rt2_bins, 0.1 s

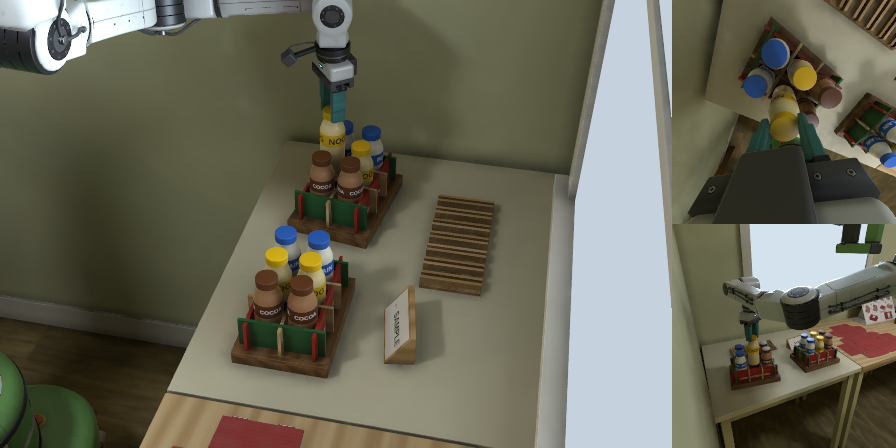R 799 303 1038, 0 0 -100, 42 -91 0, 38. Base. Camera 820 -1296 2029, -1 78 -63, 100 1 0

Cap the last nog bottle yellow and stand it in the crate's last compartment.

0 128 128 119 128 128 128 255 128 128 128
